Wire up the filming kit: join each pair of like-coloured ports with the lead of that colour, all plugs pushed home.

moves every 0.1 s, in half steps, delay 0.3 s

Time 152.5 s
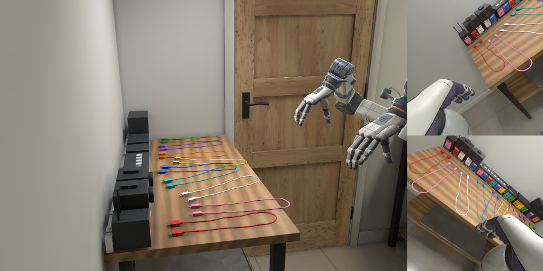C517 R605587572500600500401500485096t515488623i521606624m504606625r487607622l472604602e665582637 L610589469500600500599500515096t515512623i521394624m504394625r487393622l472396602e684583421

hold
R500494500 L500494500
R500480500e500482500 L500480500e500482500
R500462500e500464500 L500462500e500464500
R500450500e500452500 L500450500e500452500
R502448501e501450498 L500448500e499450502
R500452500e500454500 L500452500e500454500
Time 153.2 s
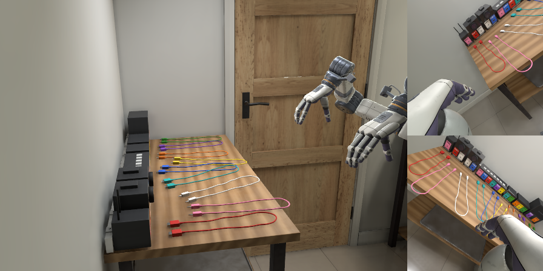C517 R604584572500600500401500485096t515488623i521606624m504606625r487607622l472604602e665581636 L610586469500600500599500515096t515512623i521394624m504394625r487393622l472396602e684582421

R500464500e501458503 L500464500e502460497
Re501476503 L500482500e500476496
R500496500
hold
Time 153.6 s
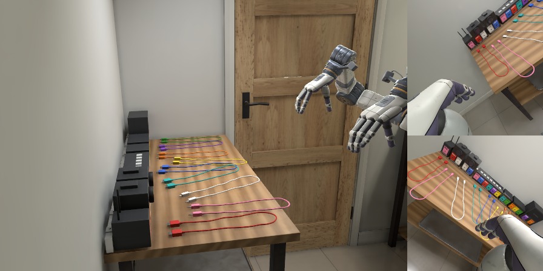C517 R605574572500600500401500485096t515488623i521606624m504606625r487607622l472604602e665571636 L610576469500600500599500515096t515512623i521394624m504394625r487393622l472396602e684572421

hold
hold
hold
B501500501
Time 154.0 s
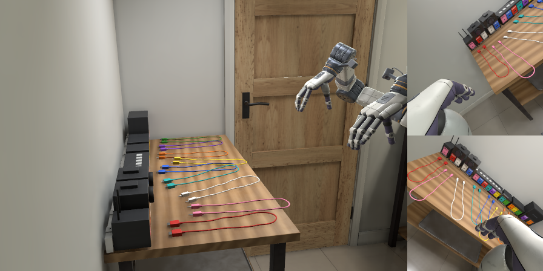C517 R604573572500600500401500485096t515488623i521606624m504606625r487607622l472604602e665568637 L610575469500600500599500515096t515512623i521394624m504394625r487393622l472396602e684569421

B507500504
B515500510
B524500516
B533500521
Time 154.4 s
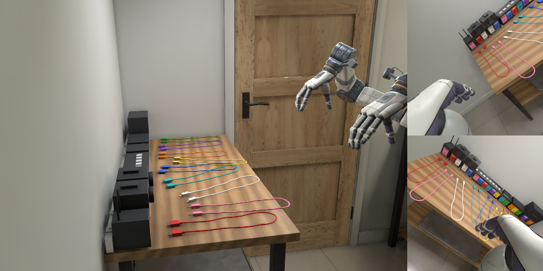C517 R604573571500600500401500485096t515488623i521606624m504606625r487607622l472604602e664568637 L610575469500600500599500515096t515512623i521394624m504394625r487393622l472396602e684569421

B541499526
B548497531
B555496536
B560495539
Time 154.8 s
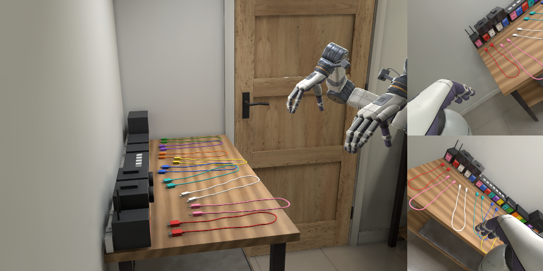C517 R592573562500600500402500480096t515488623i521606624m504606625r487607622l472604602e651568631 L603575460500600500598500520096t515512623i521394624m504394625r487393622l472396602e680569416

R498502496 B565493541
B569491544
B571488545
B572485547
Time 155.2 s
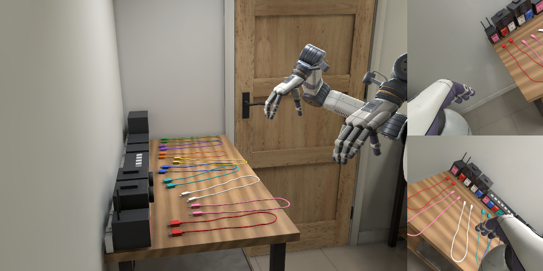C517 R566573543500600500405500470096t515488623i521606624m504606625r487607622l472604602e620568619 L588575443500600500595500530096t515512623i521394624m504394625r487393622l472396602e670569408

B571482547
B569481546
B568479545
B563478542
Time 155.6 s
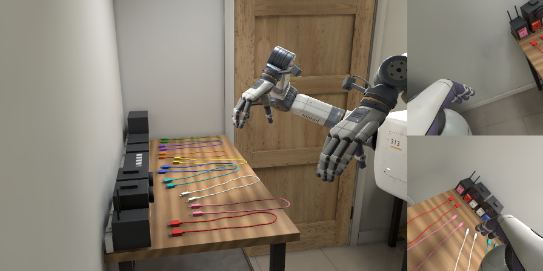C517 R532573515500600500410500456096t515488623i521606624m504606625r487607622l472604602e570568595 L568575419500600500590500544096t515512623i521394624m504394625r487393622l472396602e654569395

B557477539
B551478536
B546479533
B539481529
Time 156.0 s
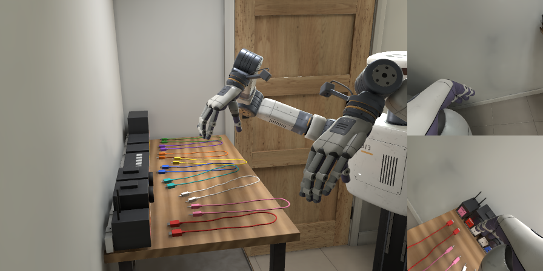C517 R506573492500600500416500445096t515488623i521606624m504606625r487607622l472604602e534568576 L554575401500600500584500555096t515512623i521394624m504394625r487393622l472396602e642569388

B531484523
B518490518
B506496512
B499501507
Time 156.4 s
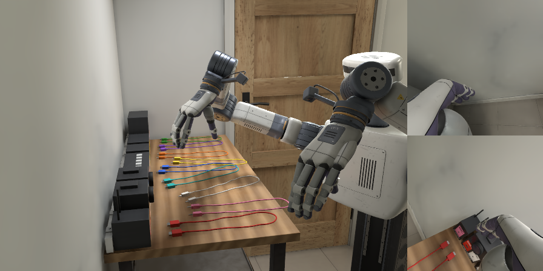C517 R492573477500600500421500439096t515488623i521606624m504606625r487607622l472604602e515568565 L546575391500600500579500561096t515512623i521394624m504394625r487393622l472396602e636569385

hold
hold
hold
hold
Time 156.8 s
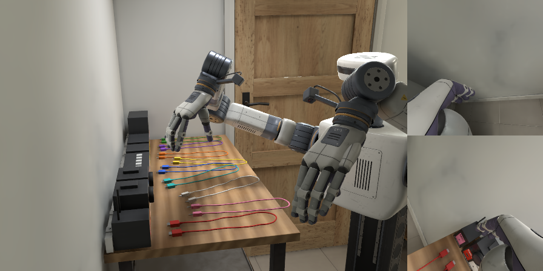C517 R491573473500600500423500436096t515488623i521606624m504606625r487607622l472604602e508568559 L548574388500600500577500564096t515512623i521394624m504394625r487393622l472396602e636569384

hold
hold
hold
hold
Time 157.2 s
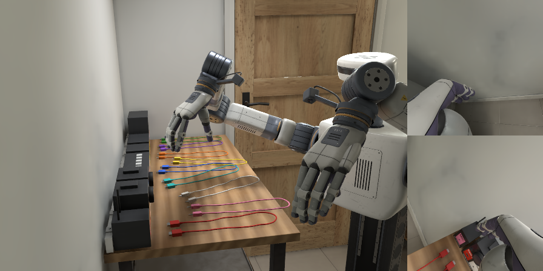C517 R490573473500600500423500437096t515488623i521606624m504606625r487607622l472604602e508568559 L547575388500600500577500563096t515512623i521394624m504394625r487393622l472396602e636569384

hold
Ri499500500m500493500r500499500
Ri497500500m500467494r500480501l501492504
Ri495500500m501444473r501448487l503463506
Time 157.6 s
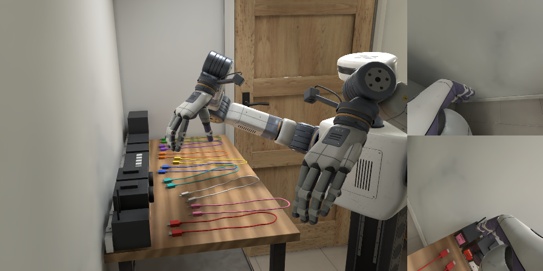C517 R490573473500600500423500437096t515488623i521606624m504606625r487607622l472604602e508568559 L547575388500600500577500563096t515512623i521394624m504394625r487393622l472396602e636569384

Ri495500500m502449457r502437457l507439486
Rm501472460r502457447l506446460
Rm501491478r502485460l505472455
Rr501499486l501496473
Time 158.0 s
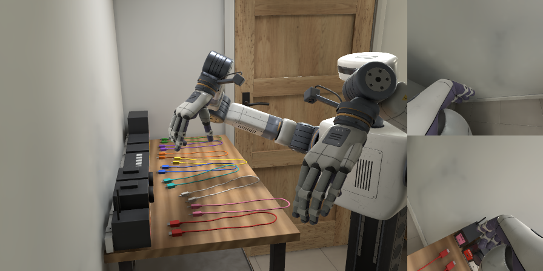C517 R490573473500600500423500437080t515488623i517605624m505560610r488568617l473580609e508568559 L548575388500600500577500563096t515512623i521394624m504394625r487393622l472396602e636569384

Rm500499494r500500498l500500491
Rr500500498
Rr500501497l500500498
R500494500r500500498e500494500 L500494500e500494500
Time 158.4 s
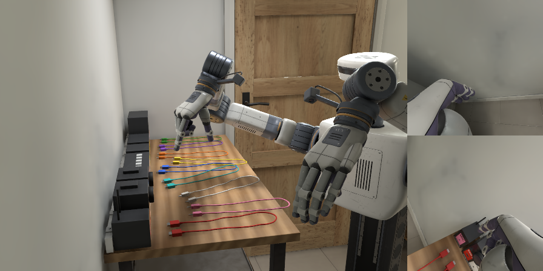C517 R490573473500600500423500437072t515488623i515605624m506543579r490540569l479539564e508568559 L548575388500600500577500563096t515512623i521394624m504394625r487393622l472396602e636569384

R500482500r500500499l500500498e500482500 L500482500e500482500
R500470500r500500499l500500498e500470500 L500470500e500470500
R502458501e500460500 L502458501e500460500
R500448500e501452498 L500448500e499452502
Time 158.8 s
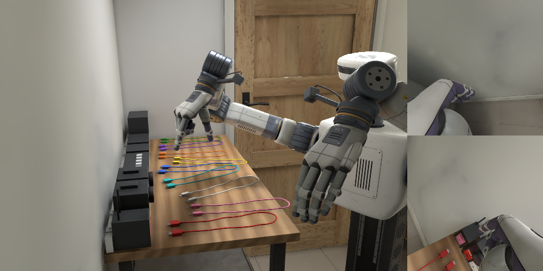C517 R490572473500600500423500437072t515488623i515605624m506543574r490540567l479539562e508568559 L547574388500600500577500563096t515512623i521394624m504394625r487393622l472396602e636568384

R500446500e502450497 L500446500e498450503
R500452500e501456498 L500452500e499456502
R500460500e500460500 L500460500e500460500
R498460499e500460500 L498460499e500460500
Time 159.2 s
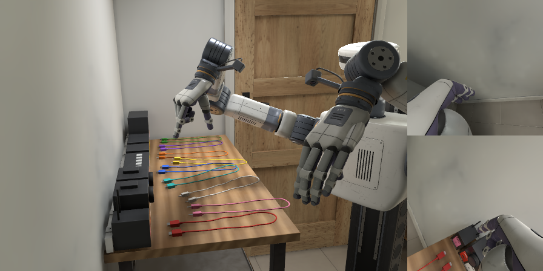C517 R490563473500600500423500437072t515488623i515605624m506543574r490540566l478539560e508560559 L548565388500600500577500563096t515512623i521394624m504394625r487393622l472396602e636561384

R500462500e500460500 L500462500e500460500
R500460500e500460500 L500460500e500460500
R500460500e500460500 L500460500e500460500
R500460500e500460500 L500460500e500460500
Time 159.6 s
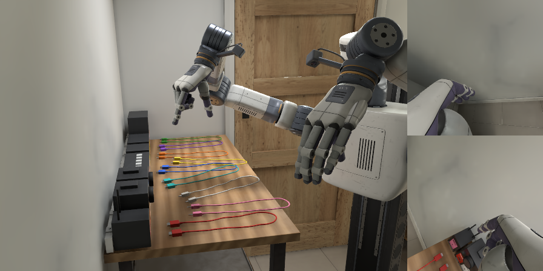C517 R490554473500600500423500437072t515488623i515605624m506543574r490540566l478539560e508551559 L547556387500600500577500563096t515512623i521394624m504394625r487393622l472396602e636552385

R500462500e499460502 L500462500e500460500
R500462500e499460502 L500462500e501460498
R500458500e500458500 L500458500e500458500
R500460500e500460500 L500460500e500460500
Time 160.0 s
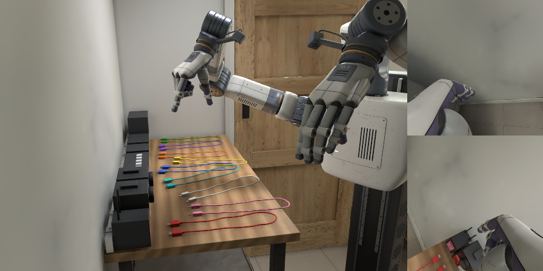C517 R490546473500600500423500437072t515488623i515605624m506543574r490540566l478539560e508543559 L548548388500600500577500563096t515512623i521394624m504394625r487393622l472396602e635543385

R500460500e500460500 L500460500e500460500
R500460500e500460500 L500460500e500460500
R500460500e500460500 L500460500e500460500
R500466500e499464502 L500466500e501464498
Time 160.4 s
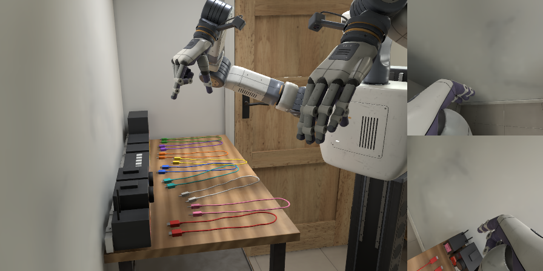C517 R490538473500600500423500437072t515488623i515605624m506543574r490540566l478539560e508534559 L548539388500600500577500563096t515512623i521394624m504394625r487393622l472396602e636535385

R500476500e498470503 L500476500e502470497
hold
hold
hold
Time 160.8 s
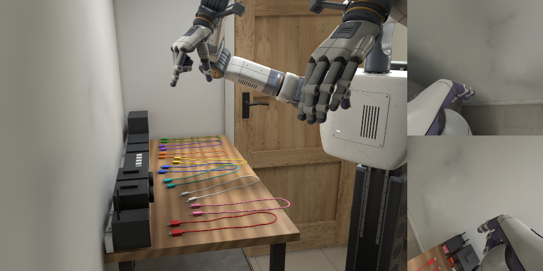C517 R490530473500600500423500437072t515488623i515605624m506543574r490540566l478539560e508526559 L548532388500600500577500563096t515512623i521394624m504394625r487393622l472396602e636527385

hold
hold
hold
R498516511497504501500t500502501i500496501
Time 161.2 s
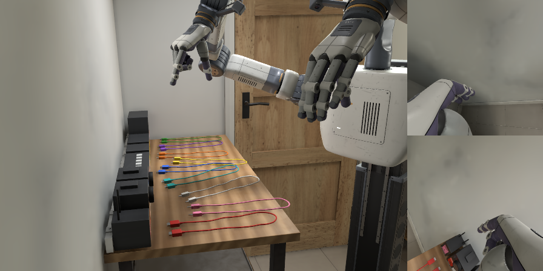C517 R490530473500600500423500437072t515488623i515605624m506543574r490540566l478539560e508525559 L547532387500600500577500564096t515512623i521394624m504394625r487393622l472396602e636525384

R494534525495510501500t500512502i500483502
R490556540493520500500t500512501i500483501
R486568550492526502500t500513500i500487500
R486576554489532503500t500508500i500489500
R489576554486536503500i500487500
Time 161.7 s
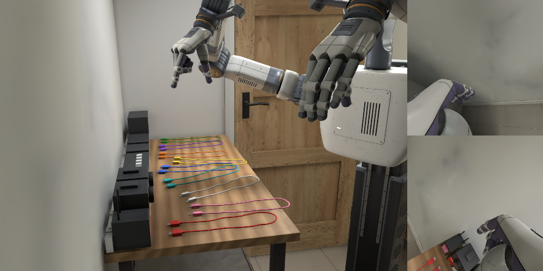C517 R490533475499600498421499439066t515490624i515599625m506543574r490540566l478539560e508527563 L548531387500600500577500563096t515512623i521394624m504394625r487393622l472396602e636525384

R491572550486538503500t500503498
R489570549486538503500t500509500i500495500
R488566547486538503500t500511500i500498500
R489564545486538503500t500511500
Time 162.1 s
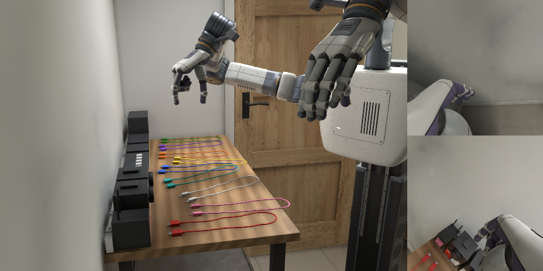C517 R487547485496600491410493458043t515504625i515581625m506543574r490540566l478539560e509536576 L547531388500600500577500563096t515512623i521394624m504394625r487393622l472396602e636525384

R491560541486536503500t500504500i500492499
R492558540488536504500t501521496i502475494m501500498r500500498l501501498
R492558540486538503500t500505499i500495499m501500500r499500500l501500500
R491558541486538503500t500499500i500508501r500500501
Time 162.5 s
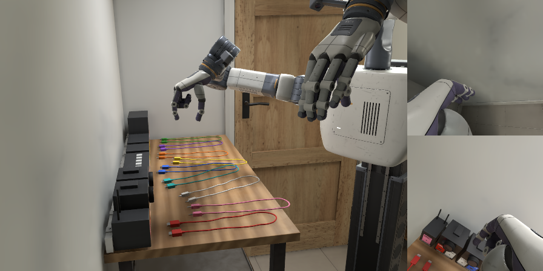C517 R484561494490598482402487484030t515514625i515575625m506543574r490540566l478539560e512543586 L548531388500600500577500563096t515512623i521394624m504394625r487393622l472396602e636525384

R492558540486538503500i499516503r500500501l500500501
R492558540486538503500
R492556540486538503500
R493556538486538503500
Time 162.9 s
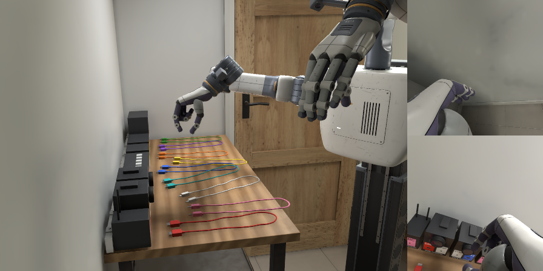C517 R482573502482596476402485512016t515523623i516566624m507543573r490540566l479539560e515548593 L548531388500600500577500563096t515512623i521394624m504394625r487393622l472396602e636525384

R493558538486538503500
R491558539486538503500
R490558540488538504500e502506508
R491560541488536504500
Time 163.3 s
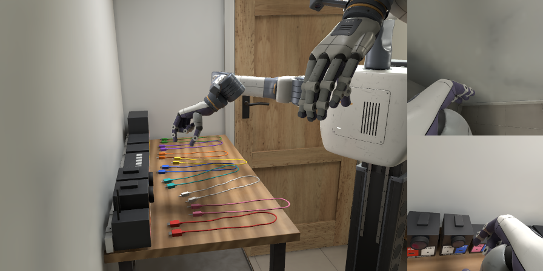C517 R481584510473592473409485539026t515518624i515575625m507543574r490540566l479539560e517552596 L548531388500600500577500563096t515512623i521394624m504394625r487393622l472396602e636525384

R491562541486538503500
R493566543487538502500
R490566543486538503500
R490572548486538503500
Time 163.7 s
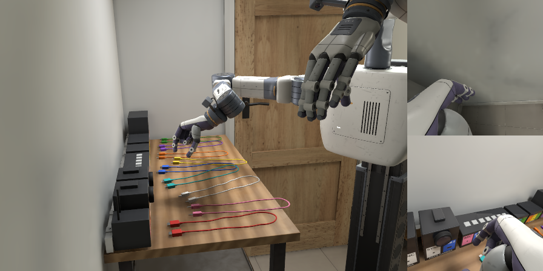C517 R478596518463589473423487562026t515518624i515575625m507543574r490540566l479539560e518554598 L547531388500600500577500563096t515512623i521394624m504394625r487393622l472396602e636525384

R487576553486538503500
R487576556486534503500
R489572554489530503500
R489562549492524502500
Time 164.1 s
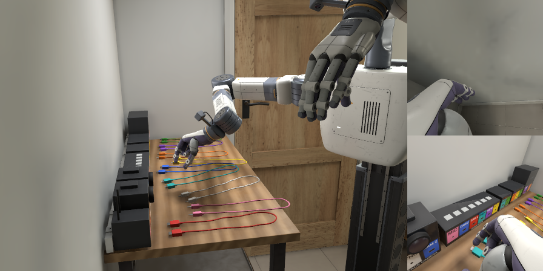C517 R476610527454585475443493582026t515518624i515575625m507543574r490540566l479539560e519557599 L548531388500600500577500563096t515512623i521394624m504394625r487393622l472396602e636525384

R492546537495516501500
R493530526
R496514514
hold
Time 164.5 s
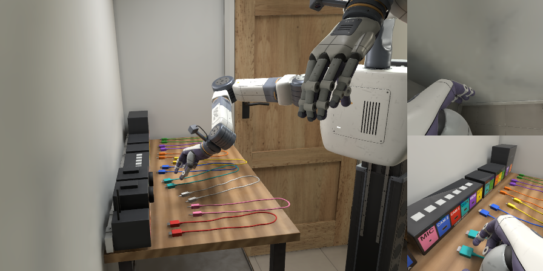C517 R473625538447582479462499592026t515518624i515575625m507543574r490540566l479539560e520560600 L548531388500600500577500563096t515512623i521394624m504394625r487393622l472396602e636525384

hold
R501500498
hold
hold
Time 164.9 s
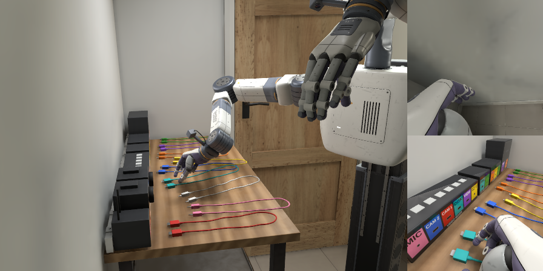C517 R472629542446582480465500594026t515518624i515575625m507543574r490540566l479539560e521560602 L548531388500600500577500563096t515512623i521394624m504394625r487393622l472396602e636525384

R483516501500498500500t500505500i500496500
R466530503500496500500
R468536502500496500500t500505500i500496500
R486528501t500504500i500496500
R497518501t500504500i500496500
R500508500i500496500
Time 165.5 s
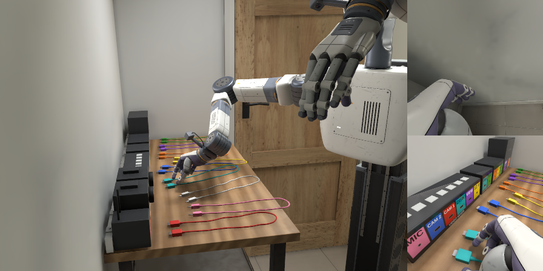C517 R469632542446582479463500593021t515521624i515572625m507543574r490540566l479539560e521561601 L548531388500600500577500563096t515512623i521394624m504394625r487393622l472396602e636525384

Rt500504500i500496500
Rt499504500i500496500
Rt499504500i500495500
Rt499505500i500495500
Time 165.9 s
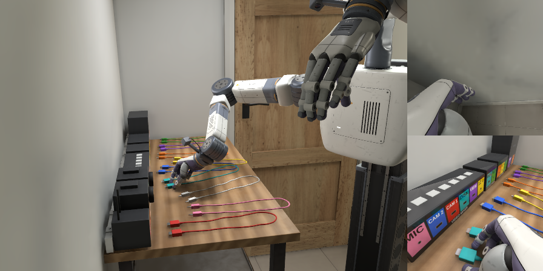C517 R467636542447582478463500593015t516525624i515568625m507543574r490540566l479539560e520562600 L548531388500600500577500563096t515512623i521394624m504394625r487393622l472396602e636525384

Rt499505500i500495500
Rt498502500i500494500
Rt499510497i501489497m499500499r500500499l500500499
Rt501521493i504479492m500500497r500500497l500500497
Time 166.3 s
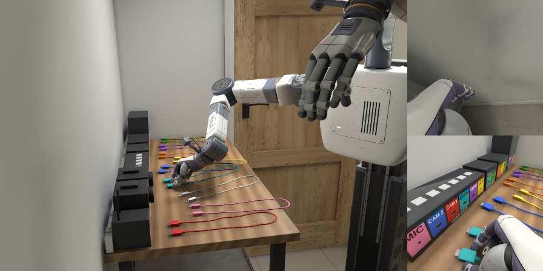C517 R467636542447582478463500593010t516529625i515563626m507543574r490540566l479539560e520562600 L548531388500600500577500563096t515512623i521394624m504394625r487393622l472396602e636525384

Rt503530487i506472486l501500497
R500496500i505474487m500500497r500500497
R499482502t503531487i505472487m500500497r500500497l501501497
R497460505500502500500t501523492i504478491m500500497
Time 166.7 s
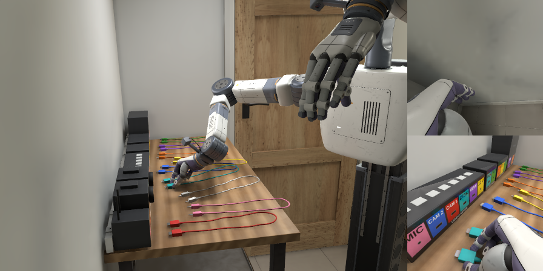C517 R467636542446582479463500593007t516530625i516560626m506543573r490540565l478539559e520562600 L548531388500600500577500563096t515512623i521394624m504394625r487393622l472396602e636525384

R497444510500508500500t500514496i502486495m500500497r500500497
R493442531500518500500m500500497r500501497l500500498
R485450556500524500500m500500497l500500498
R476472579500528500500m500500497r500501497l500500498
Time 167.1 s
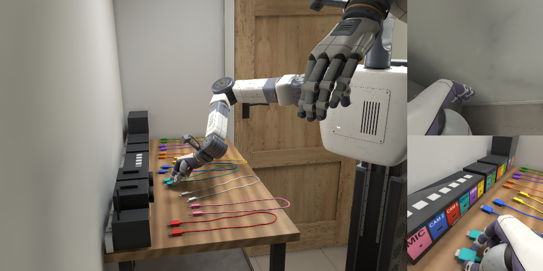C517 R467632543447582479463500593006t516531624i515561625m507543569r490540561l479540555e521561601 L547531388500600500577500563096t515512623i521394624m504394625r487393622l472396602e636525384

R467494585500528500500
R464516572500524500500t501515496i502486496m500501498r500501498l500501498
R459528548500516500500
R462530524
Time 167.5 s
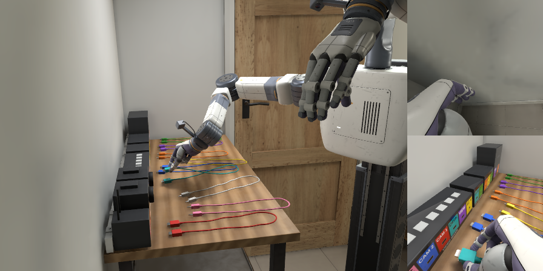C517 R464622553444582487477500597007t516530624i515561625m507544565r490541558l479540553e525557606 L548531387500600500577500563096t515512623i521394624m504394625r487393622l472396602e636525384

R472526508m500501499r499502499l500501500
R485516502t501517495i503482494
R493506500t501514496i502485495
hold
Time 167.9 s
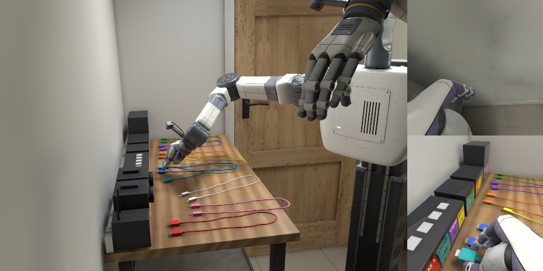C517 R456627564443582494489500599007t516531624i515562626m507544563r490542556l478541551e525557606 L548531388500600500577500563096t515512623i521394624m504394625r487393622l472396602e636525384

hold
hold
R492500498503502499500
R484500495504502500500
R484500495
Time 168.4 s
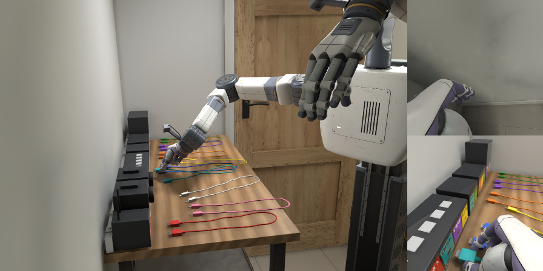C517 R454629565443582494489500599008t516531624i515561626m507545563r490543556l478542551e524558605 L548531388500600500577500563096t515512623i521394624m504394625r487393622l472396602e636525384

R488500497
R493498500
R496498500
R497500501
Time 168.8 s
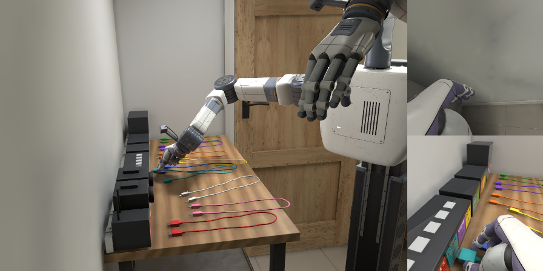C517 R452629564443582496490498599008t516531624i515561626m507545563r490543556l478542551e523559603 L547531388500600500577500563096t515512623i521394624m504394625r487393622l472396602e636525384

R497504501
R497502501
R497498498
R495498497
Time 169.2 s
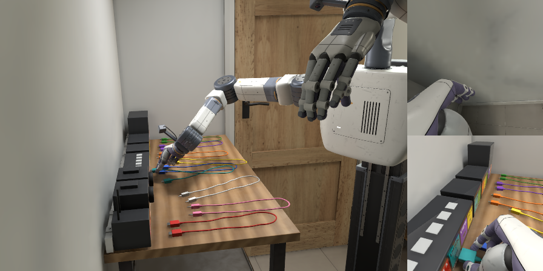C517 R451629564443582496490498599008t516531624i515561626m507545563r490543556l478542551e522559603 L548531388500600500577500563096t515512623i521394624m504394625r487393622l472396602e636525384

R494502499
Rt503516495i503484494
R496502500t503519494i503481493
Rt503521493i504478492
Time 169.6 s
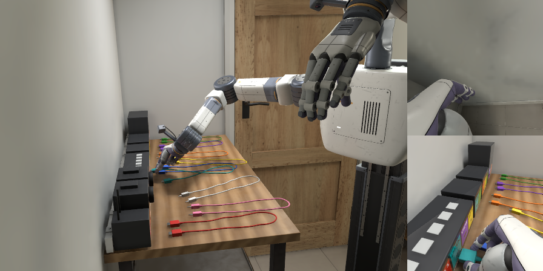C517 R450629564443582496490498599008t515531624i515561626m507545563r490543556l478542551e522559603 L548531388500600500577500563096t515512623i521394624m504394625r487393622l472396602e636525384

Rt504524491i505476490
Rt504527489i505473488
Rt505530488i506471486
R492502498t504529488
R489502498
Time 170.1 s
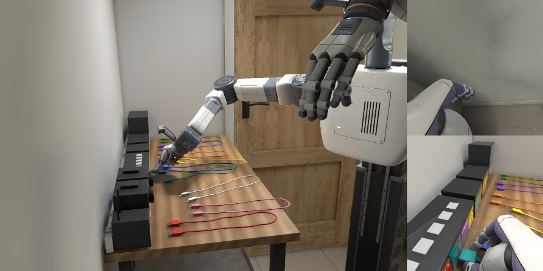C517 R450629564443582496490498599007t515531624i515561626m507545563r490543556l478542551e522559602 L548531388500600500577500563096t515512623i521394624m504394625r487393622l472396602e636525384

R488502497
R488502497
R486502496e492496493
hold
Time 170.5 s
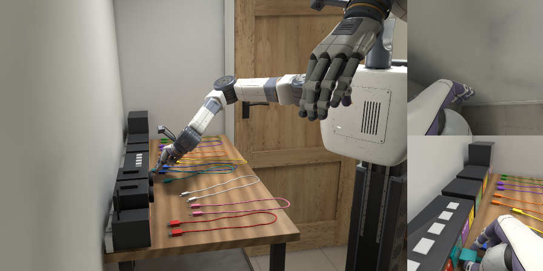C517 R450629564443582496490498600007t515532624i515561626m507545563r490543556l478542551e522559602 L548531388500600500577500563096t515512623i521394624m504394625r487393622l472396602e636525384

R485502493t508528489
R485504493
R483504494
R483504494
